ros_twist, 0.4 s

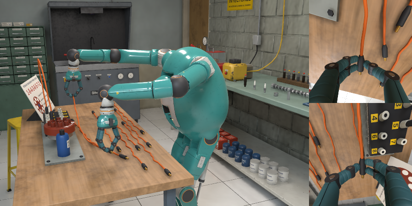R 616 -258 180, 4 -13 -99, 100 -6 5, 9, tips 0 -9 144, 12 18 145, -12 18 146. L 554 379 72, 4 13 -99, -98 -21 -6, 10, tips 0 15 145, 12 -12 147, -12 -12 146. Base. Camera 814 1664 595, -33 -91 -25, -94 35 -1

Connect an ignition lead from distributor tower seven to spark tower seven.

right_twist: {linear: {x: 0.000, y: 0.000, z: 0.000}, angular: {x: 0.00, y: 0.00, z: 0.00}}
right_gripper: {position: 0.000}
right_thumb: {thumb_x: 0.000, thumb_y: 0.000, thumb_z: 0.000}
right_index: {index_x: 0.000, index_y: 0.000, index_z: 0.000}
right_middle: {middle_x: 0.000, middle_y: 0.000, middle_z: 0.000}
left_twist: {linear: {x: 0.001, y: -0.001, z: 0.003}, angular: {x: 0.00, y: 0.00, z: 0.00}}
left_gripper: {position: 0.000}
left_thumb: {thumb_x: 0.000, thumb_y: 0.000, thumb_z: 0.000}
left_index: {index_x: 0.000, index_y: 0.000, index_z: 0.000}
left_middle: {middle_x: 0.000, middle_y: 0.000, middle_z: 0.000}
cmd_vel: {linear: {x: 0.000, y: 0.000}, angular: {z: 0.000}}
